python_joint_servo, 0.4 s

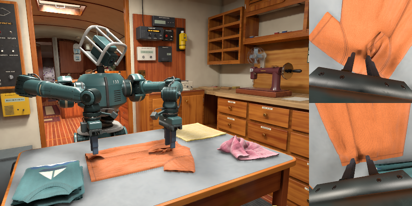R joints 103 30 -107 85 -78 82 -38, 520 -143 855, 0 -1 -100, 100 1 0, 32. L joints 95 21 -97 58 97 -88 -51, 597 154 851, 0 -1 -100, -100 -3 0, 32. Torso joints 268. Base. Camera 1349 -262 1165, -90 42 -16, 42 91 -2
right.servo_j([1.805, 0.516, -1.859, 1.475, -1.355, 1.426, -0.669])
right.gripper.move(0.032)
left.servo_j([1.658, 0.360, -1.691, 1.006, 1.698, -1.535, -0.897])
left.gripper.move(0.032)
torso.move(0.268)
base.move(0.000, 0.000, 0.000)

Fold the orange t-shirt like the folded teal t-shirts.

right.servo_j([1.805, 0.517, -1.859, 1.476, -1.355, 1.426, -0.669])
left.servo_j([1.658, 0.360, -1.691, 1.008, 1.698, -1.535, -0.896])
base.move(0.011, -0.001, -0.001)
